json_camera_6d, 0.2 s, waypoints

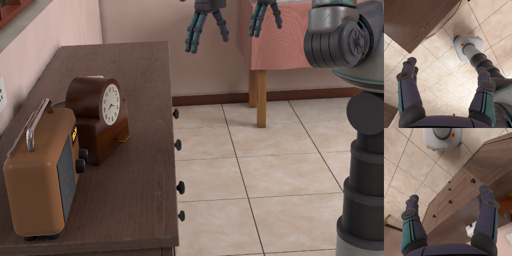R 173 -228 1339, 4 93 38, -67 30 -68, 83, tips 0 -50 96, 8 49 97, -8 49 97. L 32 -161 1093, 4 93 38, 67 -30 68, 83, tips 0 50 96, 8 -49 97, -8 -49 97. Camera 539, -4 -93 -38
{"right": {"position": [0.173, -0.228, 1.339], "rotation": [0.741, 0.229, -0.632, -0.671, 0.302, -0.677], "gripper": 0.083, "thumb": [0.000, -0.050, 0.096], "index": [0.008, 0.049, 0.097], "middle": [-0.008, 0.049, 0.097]}, "left": {"position": [0.032, -0.161, 1.093], "rotation": [-0.740, -0.227, 0.633, 0.671, -0.303, 0.677], "gripper": 0.083, "thumb": [0.000, 0.050, 0.096], "index": [0.008, -0.049, 0.097], "middle": [-0.008, -0.049, 0.097]}}

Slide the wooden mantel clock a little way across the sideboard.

{"right": {"position": [0.174, -0.208, 1.347], "rotation": [0.741, 0.229, -0.631, -0.671, 0.303, -0.677], "gripper": 0.083, "thumb": [0.000, -0.050, 0.096], "index": [0.008, 0.049, 0.097], "middle": [-0.008, 0.049, 0.097]}, "left": {"position": [0.032, -0.141, 1.101], "rotation": [-0.740, -0.227, 0.633, 0.671, -0.303, 0.677], "gripper": 0.083, "thumb": [0.000, 0.050, 0.096], "index": [0.008, -0.049, 0.097], "middle": [-0.008, -0.049, 0.097]}}
